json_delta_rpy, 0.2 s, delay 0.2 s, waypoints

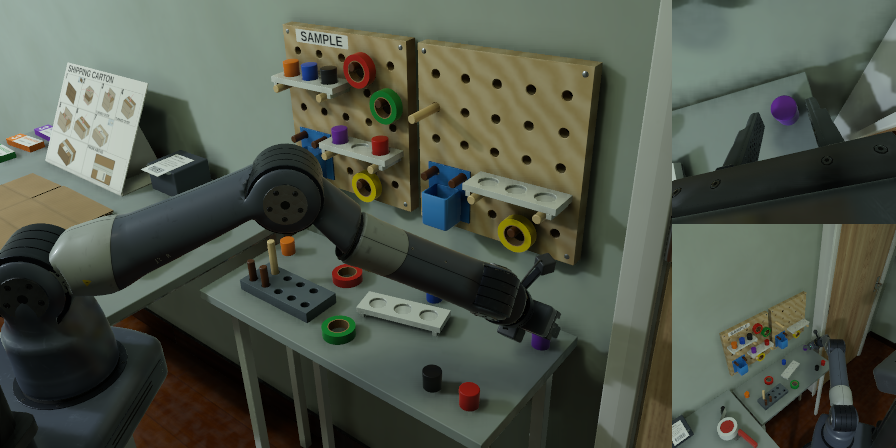R 343 -695 60, 60 -37 -70, -52 -85 1, 49. Camera -618 -588 793, 85 20 -48, 19 -98 -8

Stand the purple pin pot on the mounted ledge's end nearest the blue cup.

{"arm": {"position": {"x": 5.9, "y": -4.0, "z": -5.0}, "rotation": {"roll": 0.0, "pitch": -0.3, "yaw": -0.1}}}
